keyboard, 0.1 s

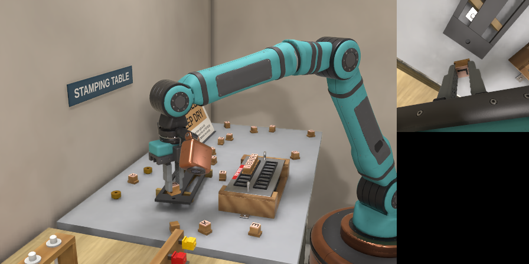R -66 439 981, 0 100 0, 82 0 58, 20. Camera 527, 0 29 96, 100 1 0

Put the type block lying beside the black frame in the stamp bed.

> d22 r5 w13 e7 x6
